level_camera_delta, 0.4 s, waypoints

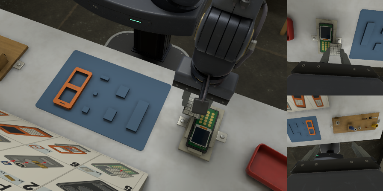R -311 311 474, 0 100 0, -92 0 40, 110. L 130 532 288, 0 100 1, -92 0 40, 33. Camera 1386, 3 87 50, 100 -3 0

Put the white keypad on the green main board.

R500500500 L533515486499499500494
